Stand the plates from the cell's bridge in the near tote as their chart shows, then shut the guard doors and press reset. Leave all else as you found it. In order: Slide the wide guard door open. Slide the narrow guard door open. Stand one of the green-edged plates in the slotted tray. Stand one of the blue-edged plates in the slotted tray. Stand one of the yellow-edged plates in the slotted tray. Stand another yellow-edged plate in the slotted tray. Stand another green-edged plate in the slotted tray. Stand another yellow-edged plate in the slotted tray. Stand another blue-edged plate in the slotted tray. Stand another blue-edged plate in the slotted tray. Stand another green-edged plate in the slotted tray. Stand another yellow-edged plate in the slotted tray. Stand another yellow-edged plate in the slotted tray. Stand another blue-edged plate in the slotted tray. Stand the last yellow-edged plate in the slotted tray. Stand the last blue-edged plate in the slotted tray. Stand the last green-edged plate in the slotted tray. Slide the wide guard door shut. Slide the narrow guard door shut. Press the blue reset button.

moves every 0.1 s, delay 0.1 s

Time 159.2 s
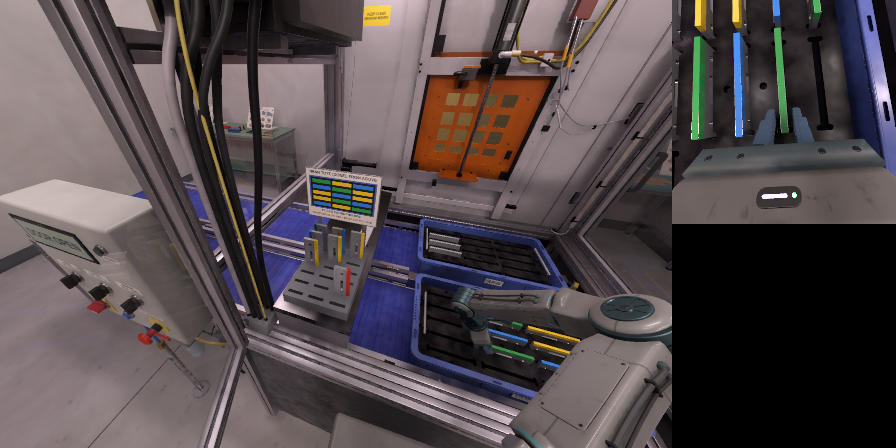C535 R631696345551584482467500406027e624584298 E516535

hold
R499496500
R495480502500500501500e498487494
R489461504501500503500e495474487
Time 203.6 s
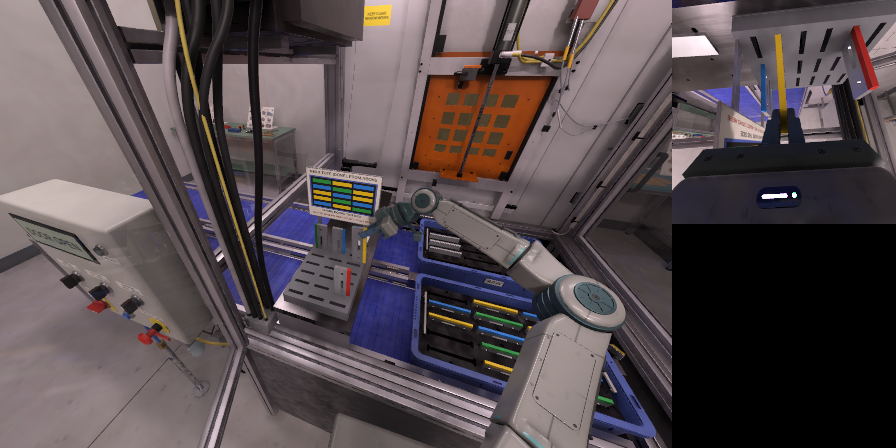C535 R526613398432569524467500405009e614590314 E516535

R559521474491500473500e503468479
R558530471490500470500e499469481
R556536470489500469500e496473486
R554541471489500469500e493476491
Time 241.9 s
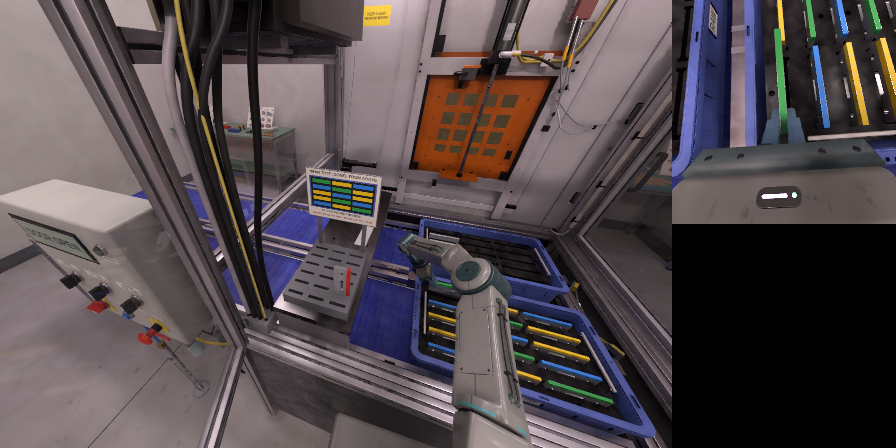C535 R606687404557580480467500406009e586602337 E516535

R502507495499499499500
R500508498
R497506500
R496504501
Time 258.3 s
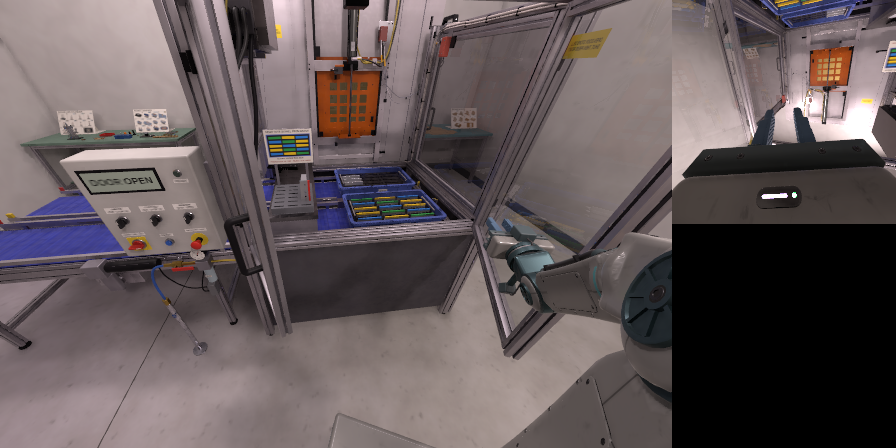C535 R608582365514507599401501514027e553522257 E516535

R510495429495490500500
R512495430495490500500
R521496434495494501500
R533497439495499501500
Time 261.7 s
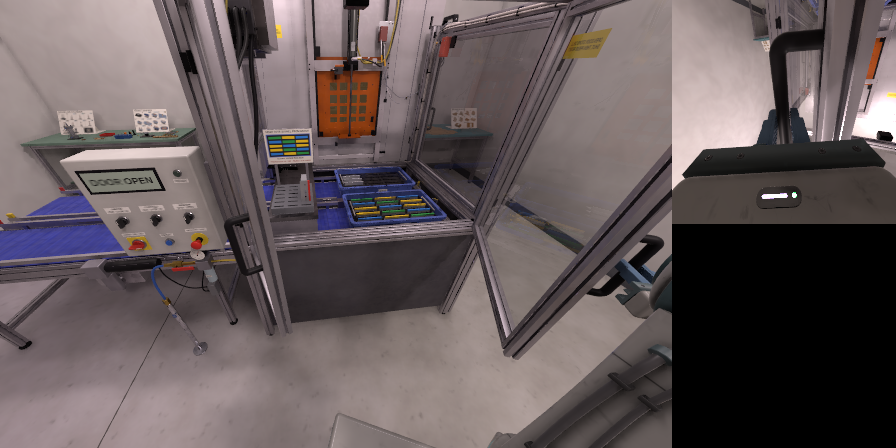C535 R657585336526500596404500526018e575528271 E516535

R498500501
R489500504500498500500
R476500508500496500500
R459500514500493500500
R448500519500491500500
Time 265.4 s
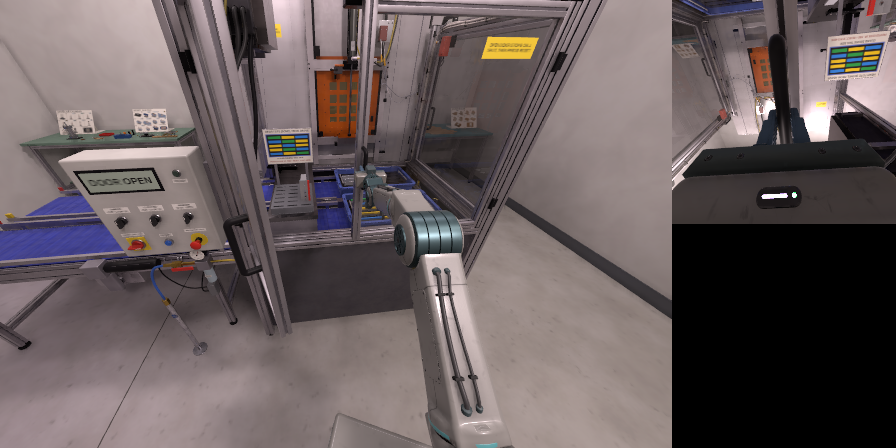C535 R531586472490500599401499490018e542562328 E516535

R498497510
R497497508
R498497503
R498497503
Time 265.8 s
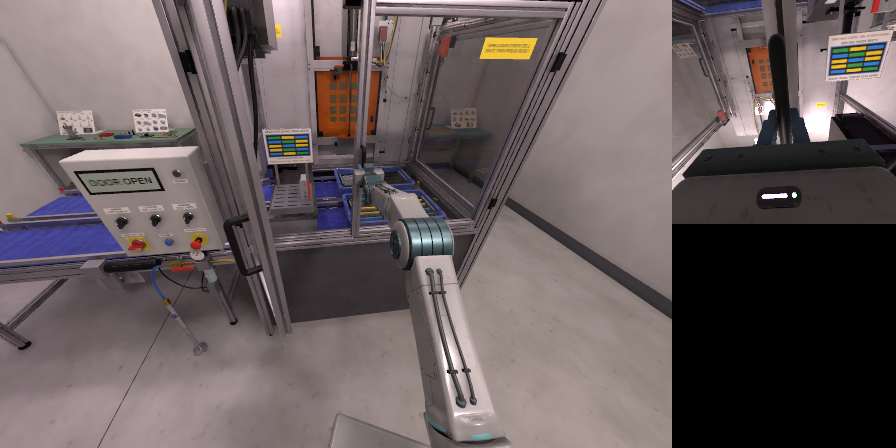C535 R530586477489500599401499489018e542568333 E516535

R498497503
hold
R498497503501499499524
hold
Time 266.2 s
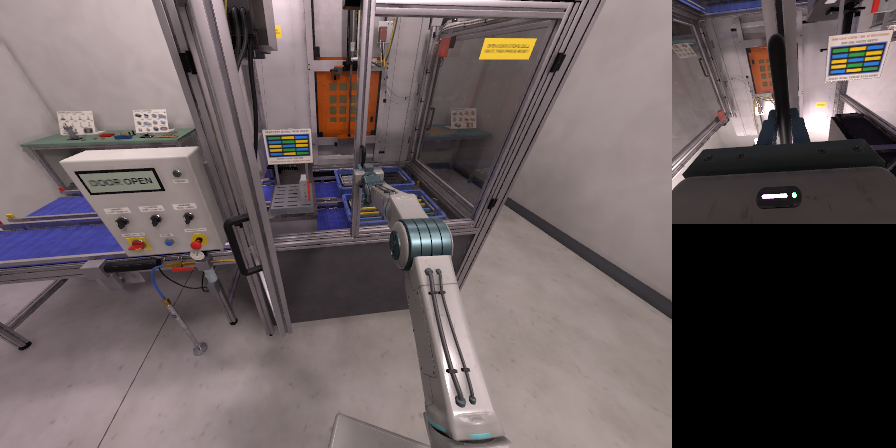C535 R530586478489500599401499489021e542568333 E516535

R502500502
R504500500
R504499496
R505500481
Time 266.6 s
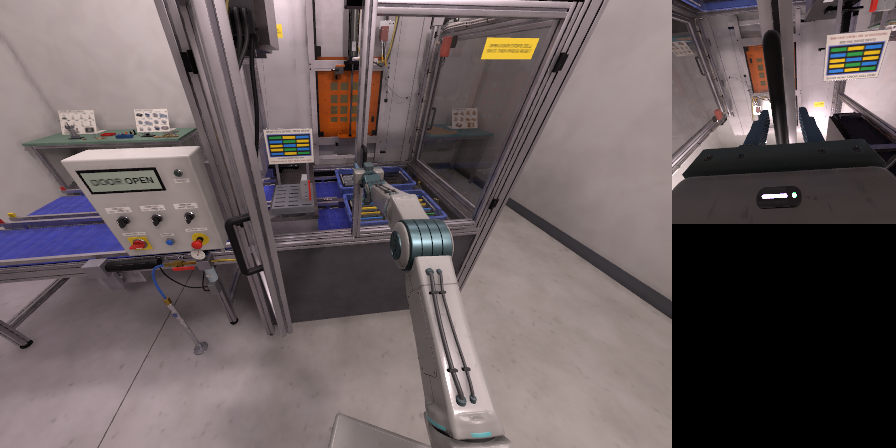C535 R530585478489500599401500489042e542568333 E516535

R507500462
R505498445499500500500
R498498436
R488498434498500500500
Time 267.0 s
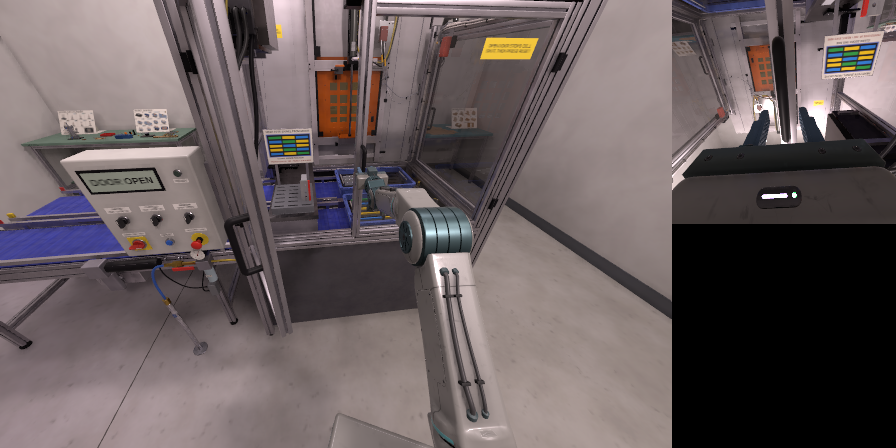C535 R531585461488500599401500488042e543549318 E516535

R480498435497500500500
R476497436497499500500
R474497437497499500500
R473496437497499500500
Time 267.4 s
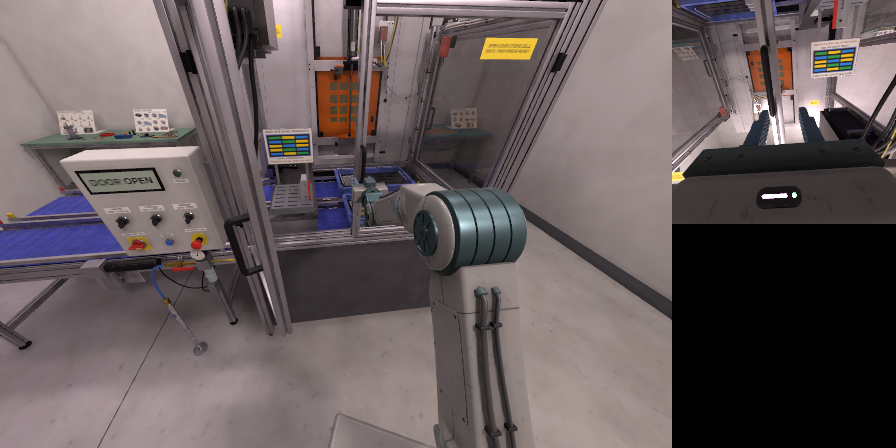C535 R524584436488503599401500488042e540537303 E516535

R472496437497499499500
R471497438497499499500
R472497438496500500500
R472497437496500500500
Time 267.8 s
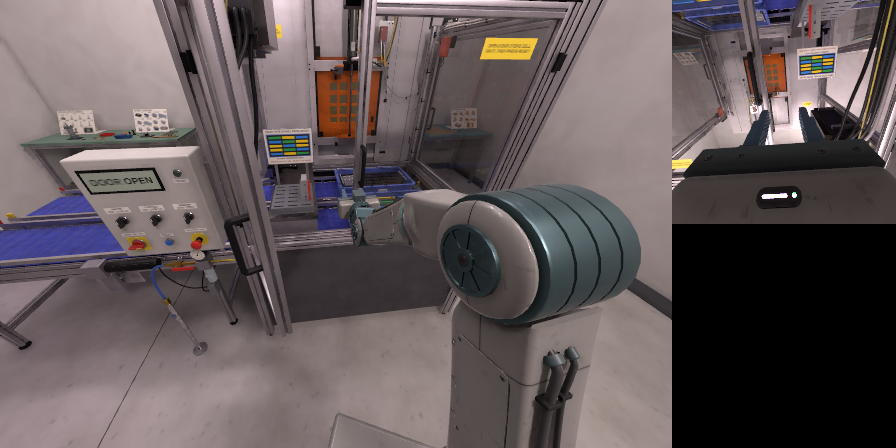C535 R512582410486507599401500486042e538527282 E516535

R471496437496499500500
R471496437497499500500
R471497437497499500500
R470497438497498500500
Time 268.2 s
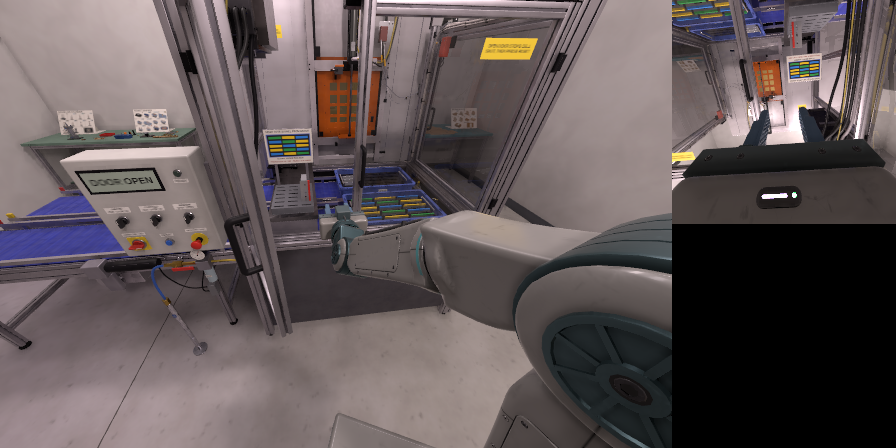C535 R500581383486512598401500486042e542522262 E516535

R467497439496497500500
R461498442497496499500
R454499446498494499500
R446501453499491500500
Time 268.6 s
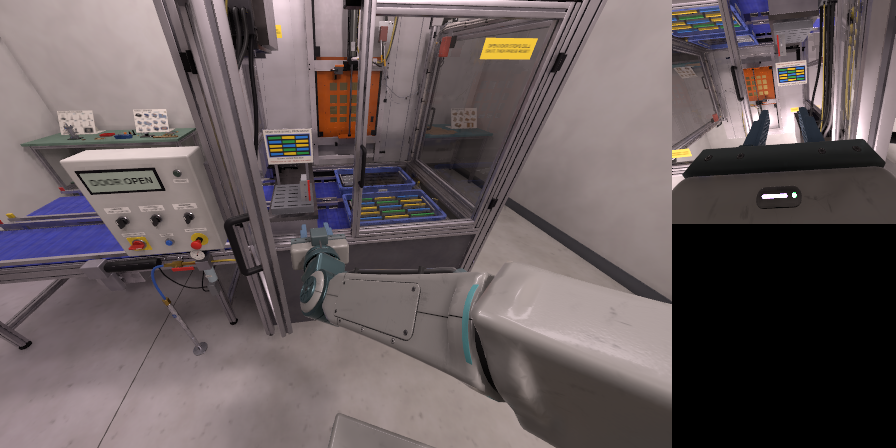C535 R487579358482516597402500482042e547522247 E516535

R441502459499488500500
R439503465500487500500
R441503471501487500500
R454504488502491501500
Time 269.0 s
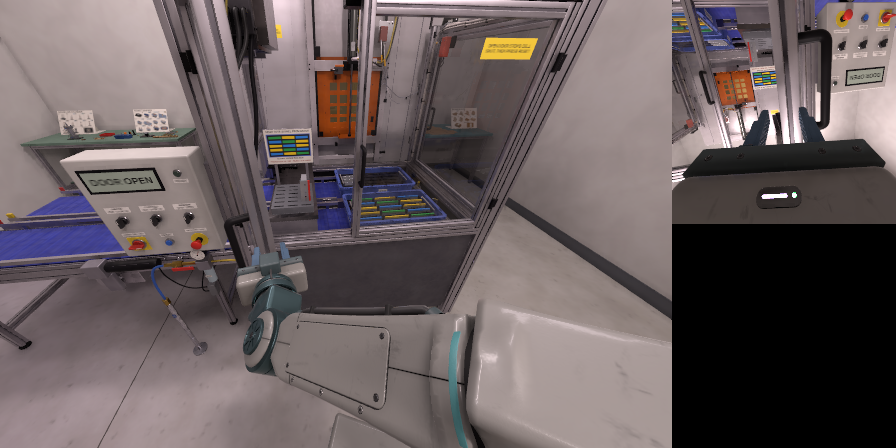C535 R460580339466516592406500465042e543522250 E516535

R470504505503495502500
R485503510
R494501506502499501500
hold
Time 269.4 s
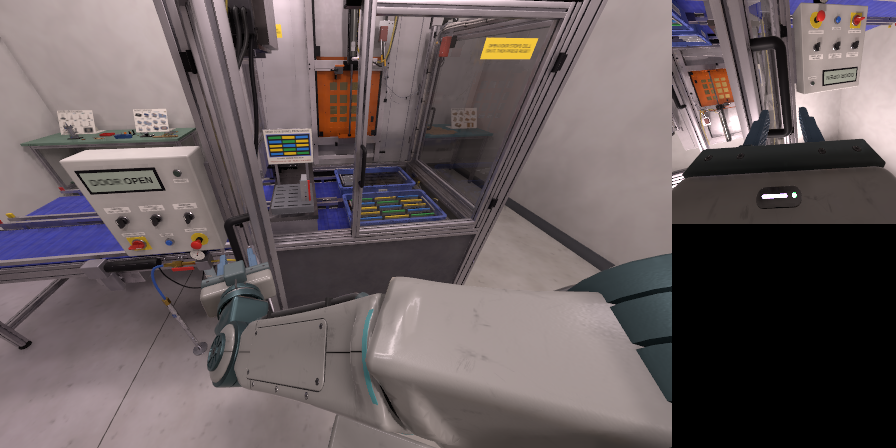C535 R449582339460513591409500459042e538522256 E516535

R500500500
hold
hold
hold
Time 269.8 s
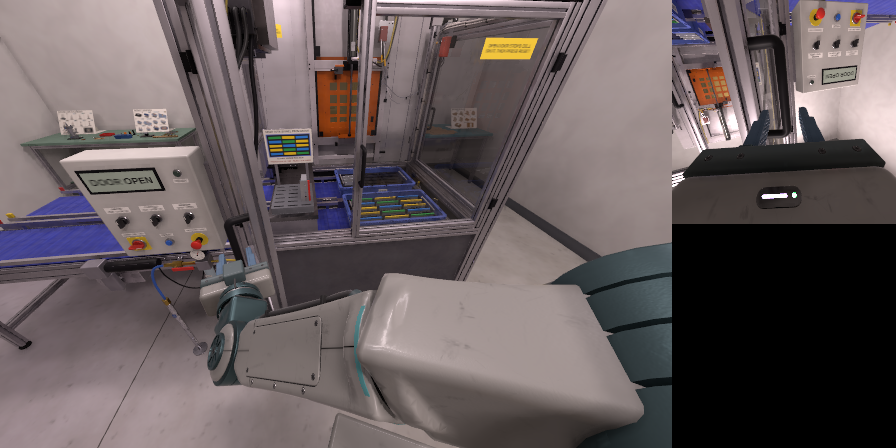C535 R448582339459512590409500459042e537522257 E516535

R496502510502500501500
R491504520504500501500
R487507529505500502500
R486507530506500503500e476508527
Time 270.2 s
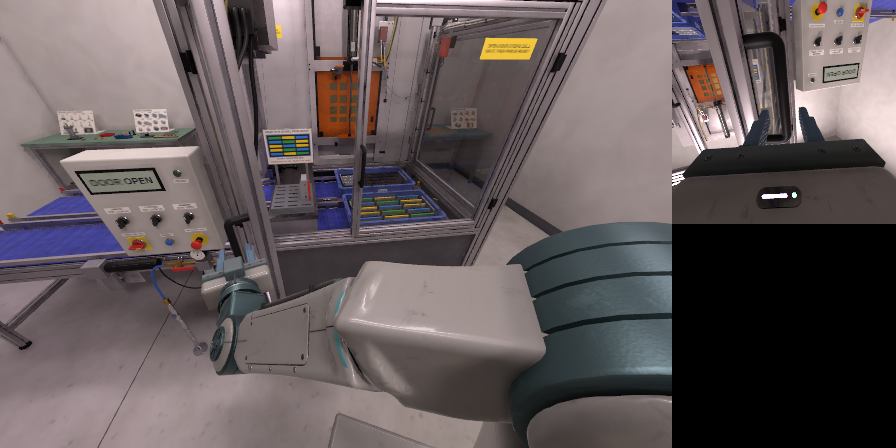C535 R445583346459507591409500459042e532524264 E516535

R488506526506500503500
R490504520505499502500
R496502512
R500500504501500500460
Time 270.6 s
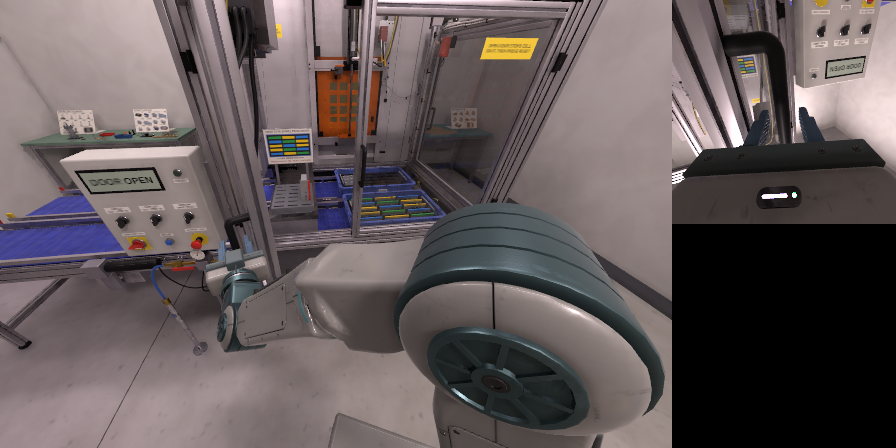C535 R441585355458500591409500458042e525526271 E516535

R500500499500500500460
R500500499500500500470
hold
R502500500
R510500504500502500500
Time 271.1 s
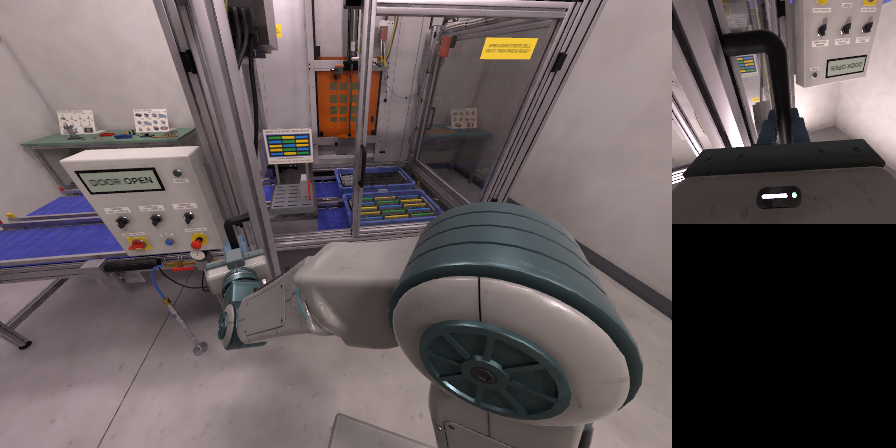C535 R441585355458500591409500458018e525527272 E516535

R522500510500504500500
R538500519500507500500
R548500527500509500500
R552500532500510500500
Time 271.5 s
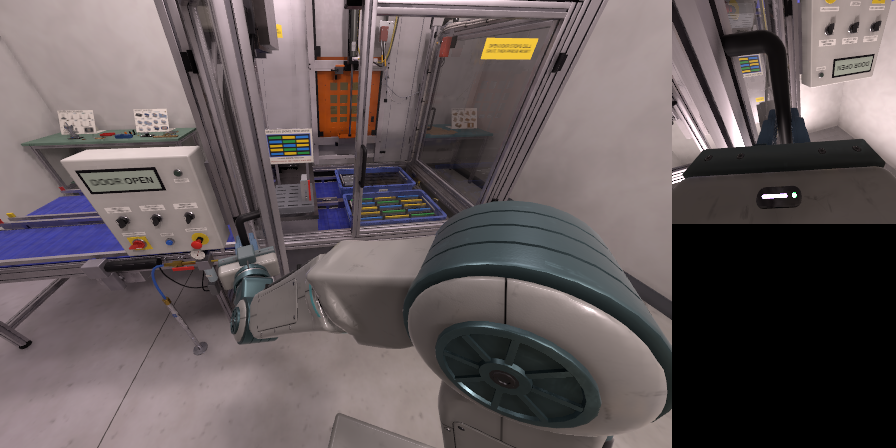C535 R449585359462500592408499462018e528526271 E516535

R551500535500510500500
R550500537500510500500
R547500538501507500500
R545500541500508499500
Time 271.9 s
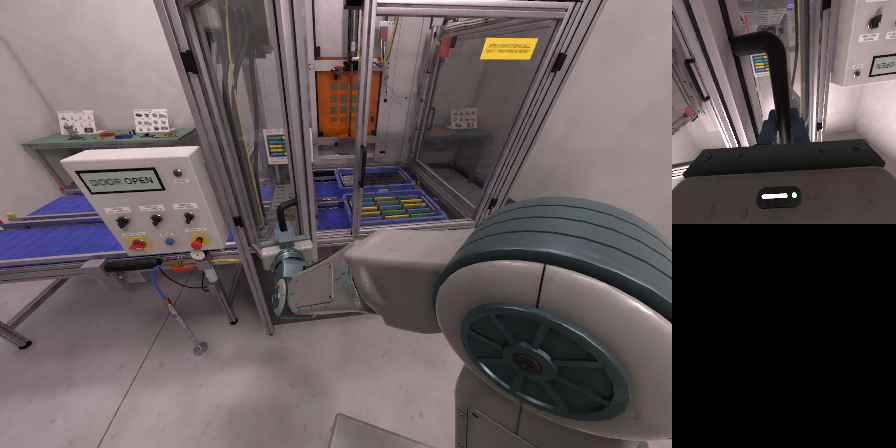C535 R472585375473500596404499473018e533525273 E516535

R543500542500507499500
R540500543500506500500
R538500545501506500500
R536499546501505499500
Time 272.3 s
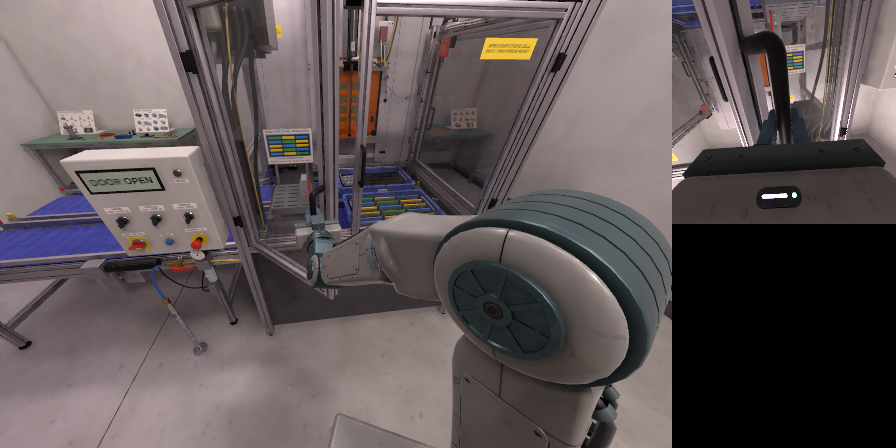C535 R487585390479500598402499479018e534526277 E516535

R534499548500505499500
R531499549
R529499549501504499500
R526499550
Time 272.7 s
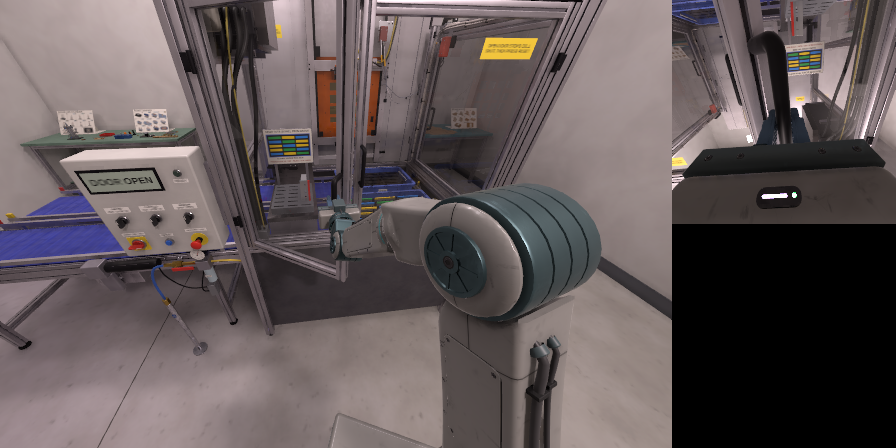C535 R502585413484501599401499484018e536531292 E516535

R523499551501503499500
R521499553
R518499553
R515498553501502499500
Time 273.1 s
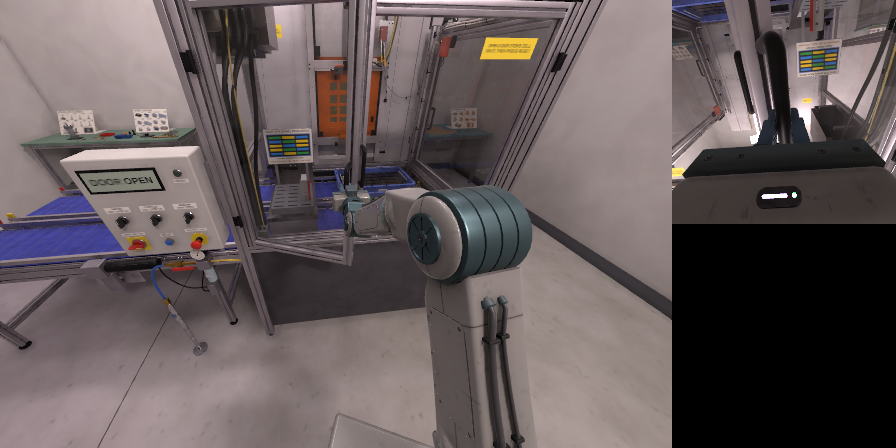C535 R511585433486501599401499486018e537537302 E516535

R512498553
R509498554
R506498552
R503498544
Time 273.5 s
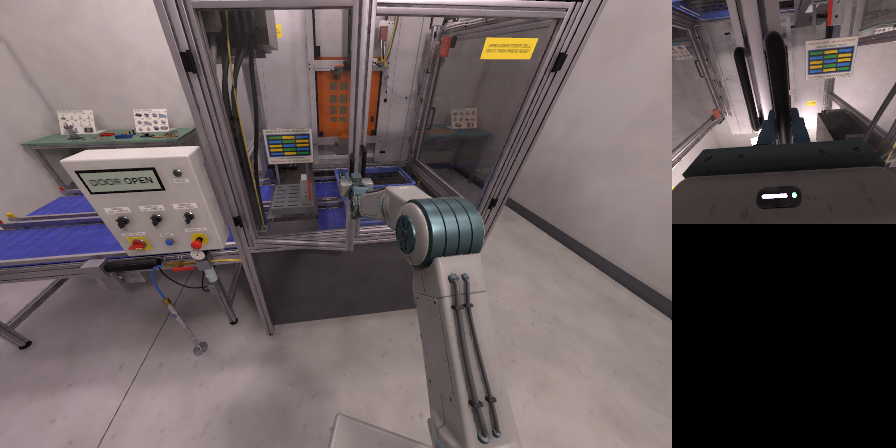C535 R516586456487501599401499487018e539549318 E516535

R501498533
R500498522
R499498516
R499498513
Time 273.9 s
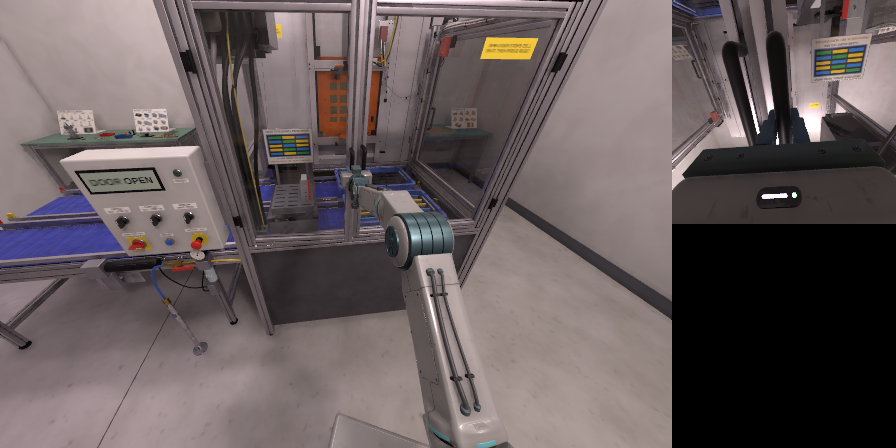C535 R517586472487501599401499487018e538563329 E516535

R499498511
hold
R499498498
hold
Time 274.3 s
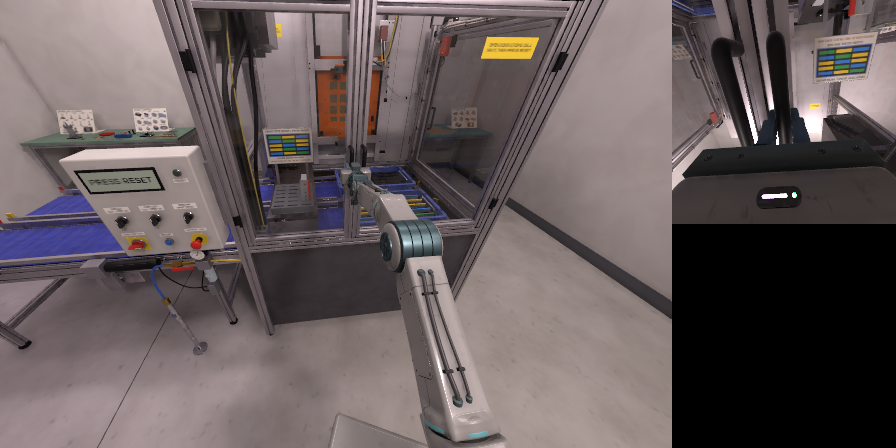C535 R517586477488501599401499488018e538569332 E516535

hold
R499498495501501499524
hold
hold
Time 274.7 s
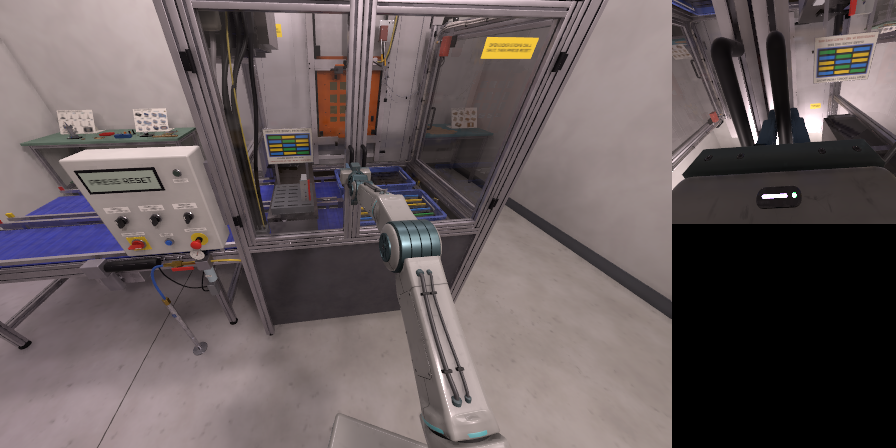C535 R518586477489501599401500489038e537568332 E516535

R498498499501500500500
R499501498
R502500481
R504499461
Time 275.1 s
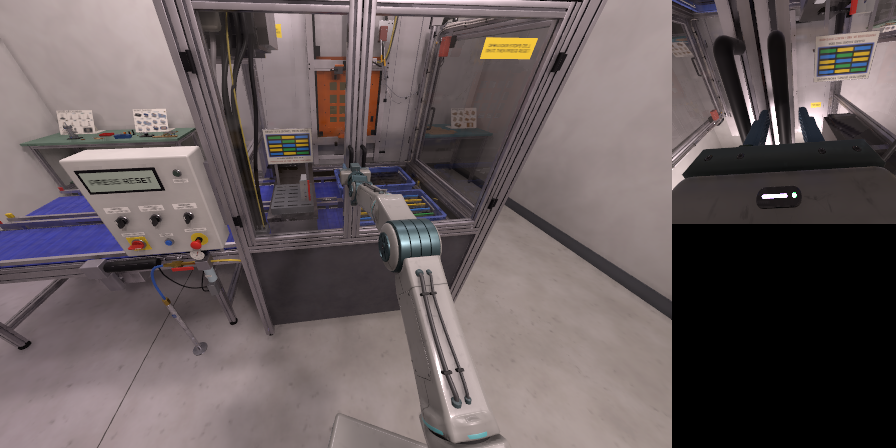C535 R517586476489500599401500489042e537568332 E516535

R504503444500503500497
R501511438500507501493
R495521438499511501500
R492528440499516501494
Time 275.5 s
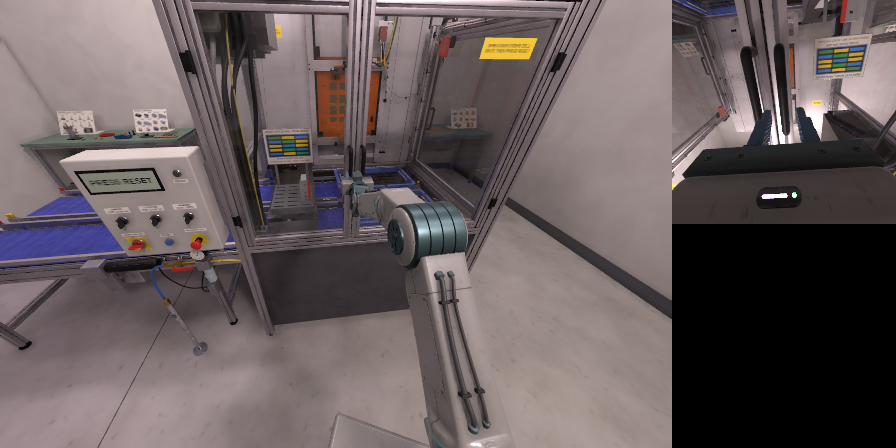C535 R518587456493500600400500493035e535550318 E516535

R490534442499519501500
R488537443499521501493
R487538443498522501500
R487538443498522500494
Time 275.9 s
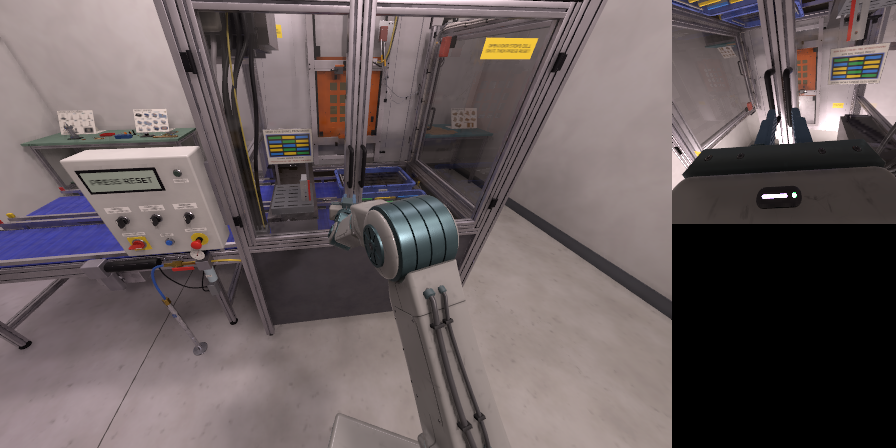C535 R514600431518501598402499518022e523543307 E516535

R486539442499522500500
R486539442499522501494
R485539442499522501500
R486539441499522501500
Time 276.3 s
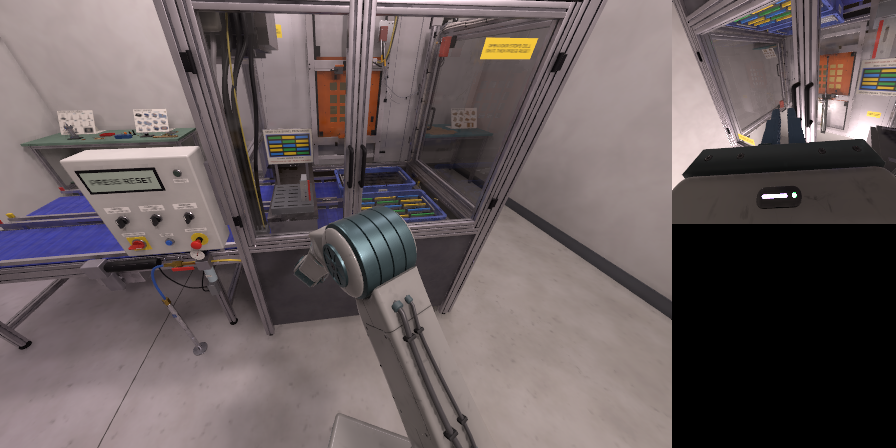C535 R509616406546503589411499546010e510547304 E516535

R485540440498522501500
R485538441498522501490
R487533449499519501500
R489526460499515501500
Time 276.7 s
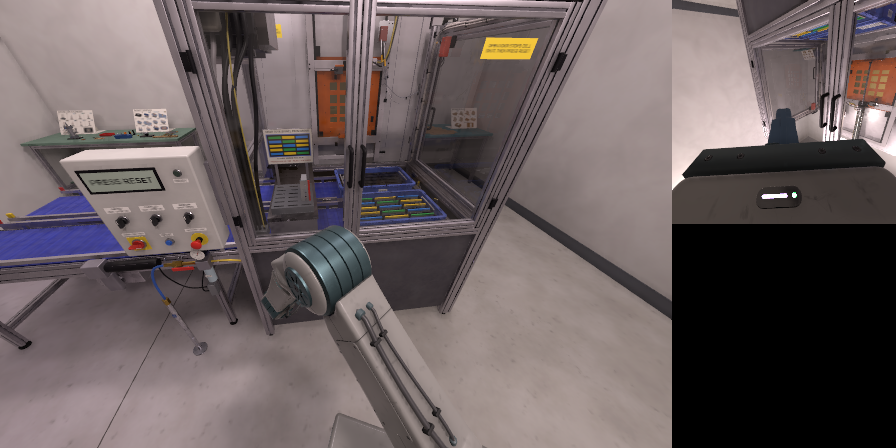C535 R503631382571505570430500571000e497556305 E516535

R494516477500509500500
R497506491500504500500
hold
R501500500
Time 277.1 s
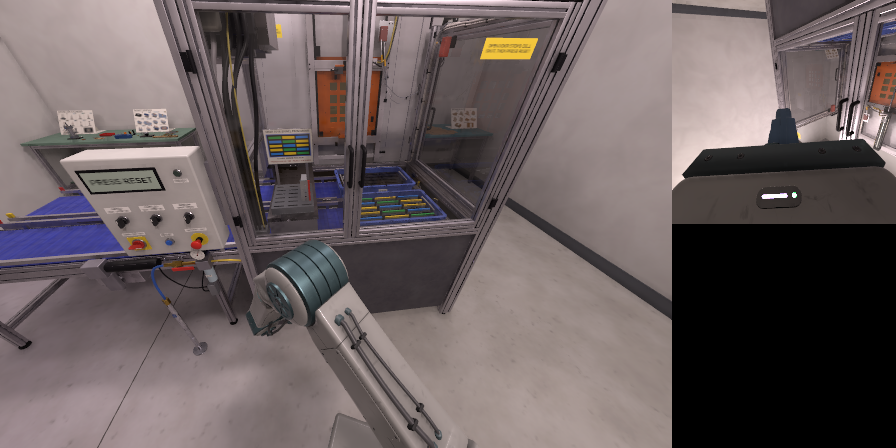C535 R500638371580505560440500580000e491561305 E516535

hold
B504500505
B511500513
B520500524
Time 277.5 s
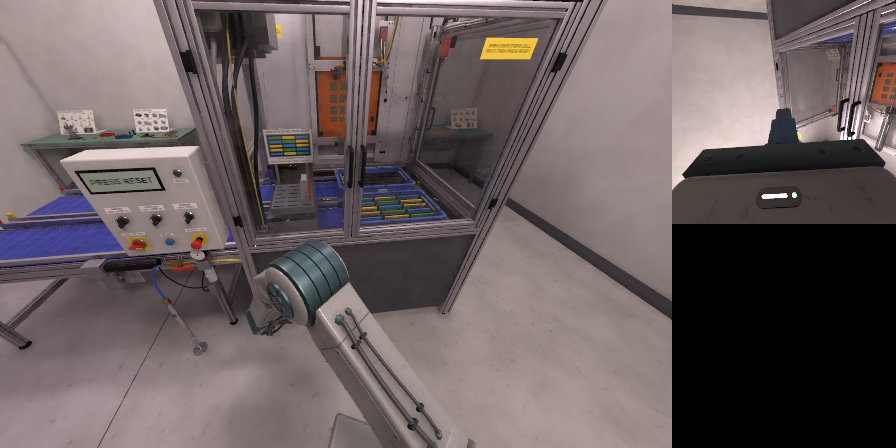C535 R501638371580505559441500580000e491561306 E516535

R499500501 B528501533
B536501543
R499500500 B543502551
B550503557
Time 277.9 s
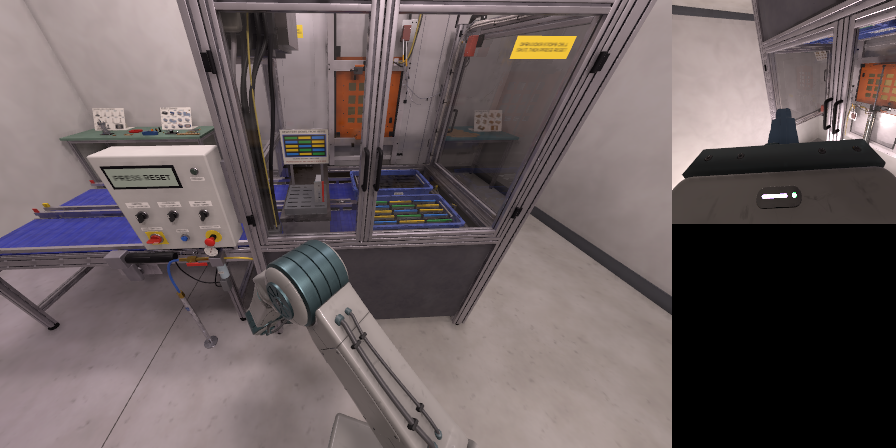C535 R500638371580505559440500580000e491561306 E516535

B556503564
B561504569
R500501500 B565504574
B568505579
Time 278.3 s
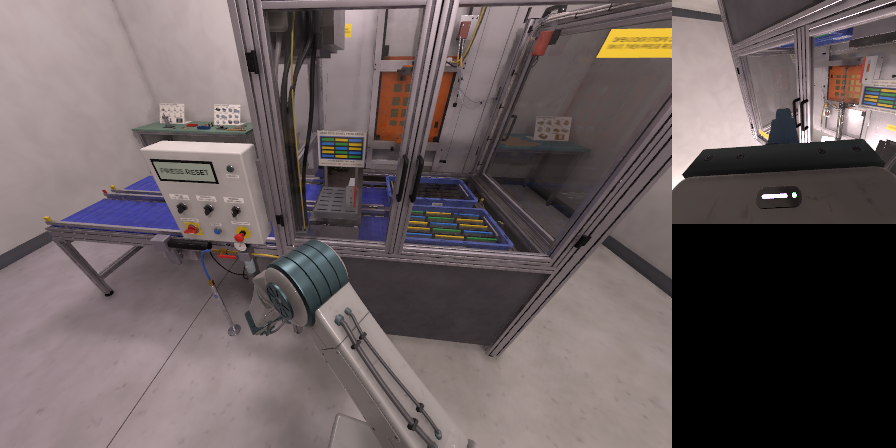C535 R500638370580505559441500580000e490561307 E516535

R499500500500499500500 B570505581
B572506584
B573506583
B572506582
